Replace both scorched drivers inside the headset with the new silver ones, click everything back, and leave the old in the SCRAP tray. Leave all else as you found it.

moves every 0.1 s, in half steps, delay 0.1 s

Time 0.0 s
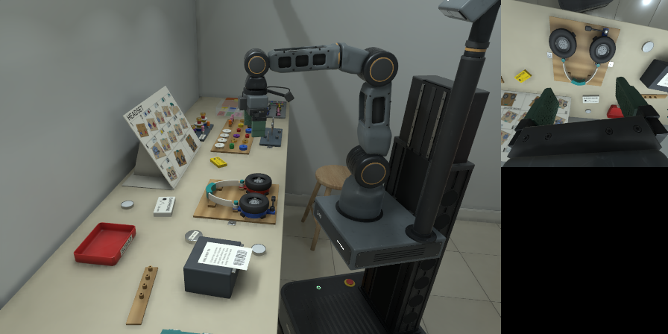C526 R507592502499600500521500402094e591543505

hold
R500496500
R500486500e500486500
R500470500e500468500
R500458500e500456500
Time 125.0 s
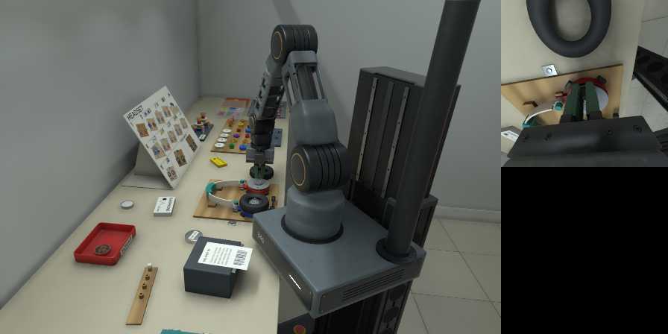C526 R514645530500600500599500488009e529527482

hold
R497480496
R494462489500498500500
R478464459502490500500
R459478427500484500500
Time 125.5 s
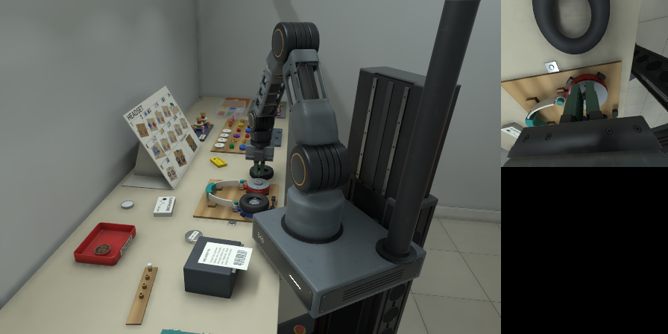C526 R513640528500600500599500489009e530524477

R446490409500482500500
R443496401500482500500
R442500399498480502500
R442500399498480502500
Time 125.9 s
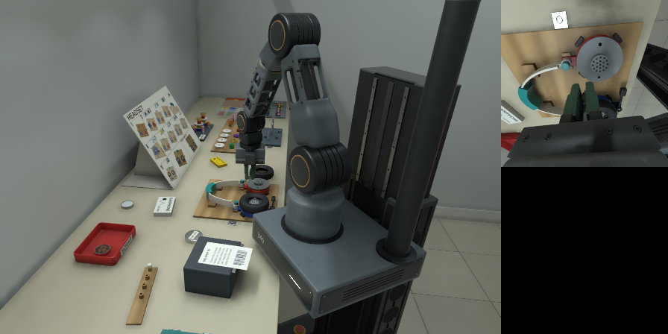C526 R503638512501600501600499501009e527520468

R442500399498480500500
R442500397500480500500
R442500399498480500500
R442500399498480500500
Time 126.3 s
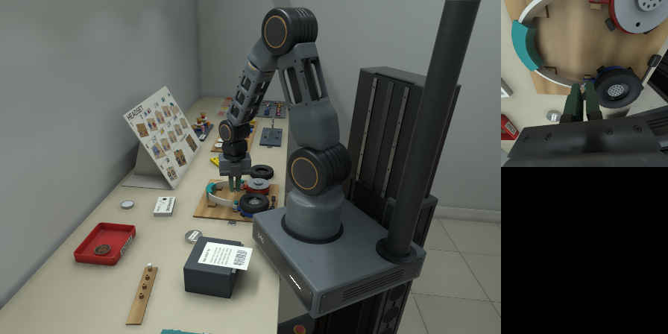C526 R491638491500600501599500515009e523517458

R442500399498480500500
R442502397498480502500
R440500398498480502500
R440500400500480500500
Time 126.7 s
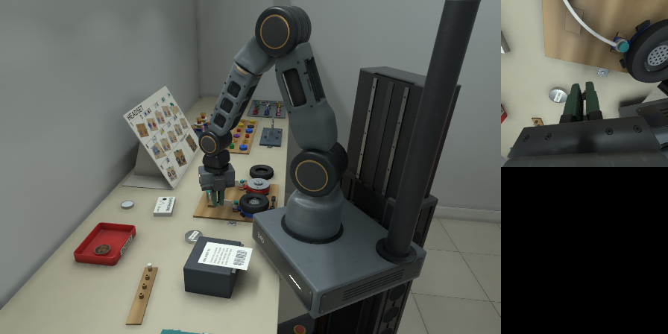C526 R479638470500600500596500530009e519516449

R440500400500480500500
R440502400498480500500
R440500400498480500500
R440502398498480500500
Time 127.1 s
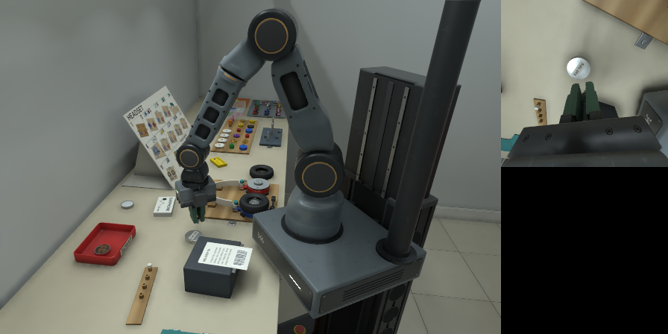C526 R467638449500600501590499543009e513518441

R440502398498480500500
R440502398498480500500
R440502398498480500500
R440506400500480500500
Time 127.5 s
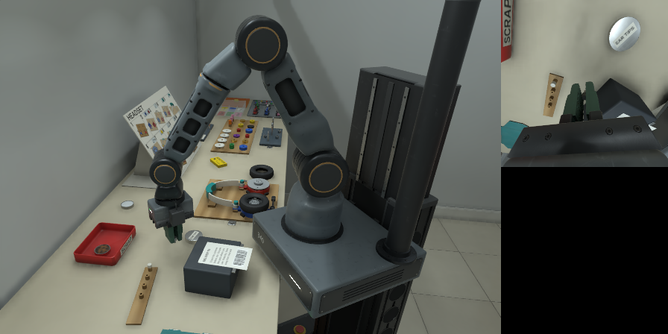C526 R455638428500600500583499556009e506521433

R446520411500482500500
R454532424498484500500
R470538452498488502500
R487536478498492502500
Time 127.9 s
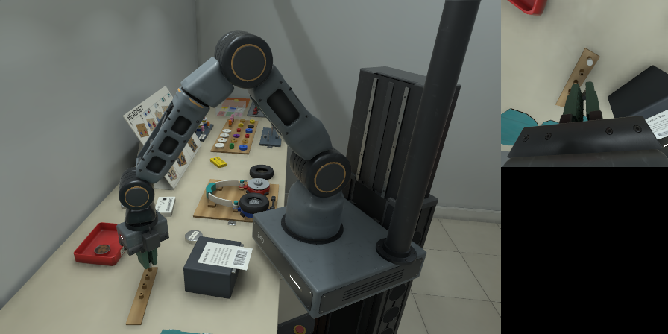C526 R444642409501600501575499566009e497528423

R495524493
R498510498
hold
hold
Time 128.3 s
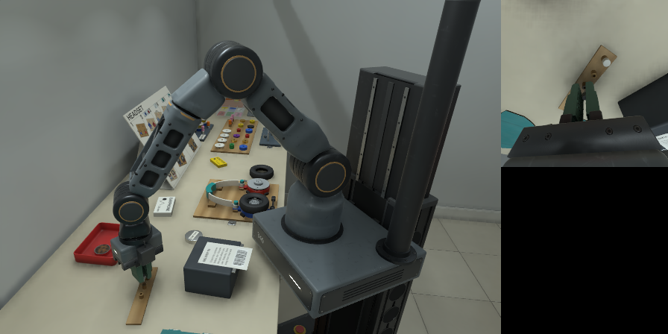C526 R442647406500600500572500569009e494532421

R500502500
R500506500
R498510498
R498512498
R500512500
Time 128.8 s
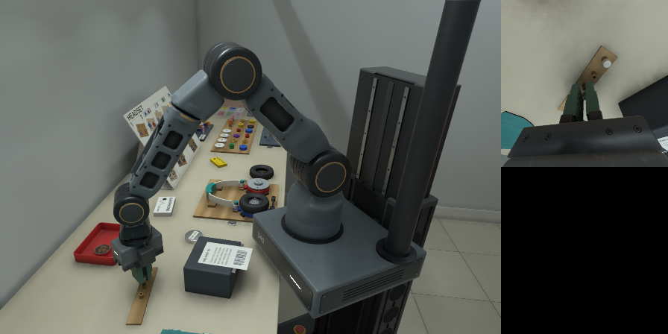C526 R442648406500600500572500569009e493532421

R500510500
R500508500
R500508500
R500510500
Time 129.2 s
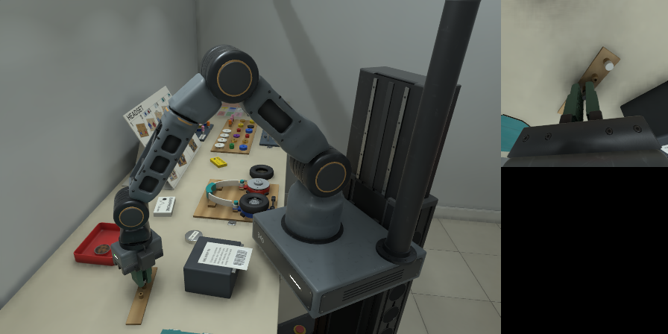C526 R442650406500600500572500569009e492534421

R500508500
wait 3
R500500500500500500510
R500500500500500500509
hold
hold
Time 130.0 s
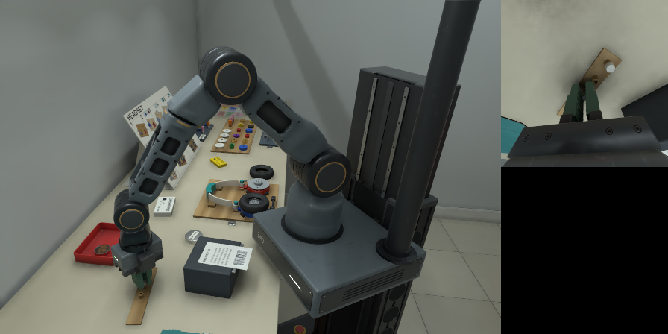C526 R442651405500600500572500569009e491534420

hold
hold
hold
hold
R502480502500502500500
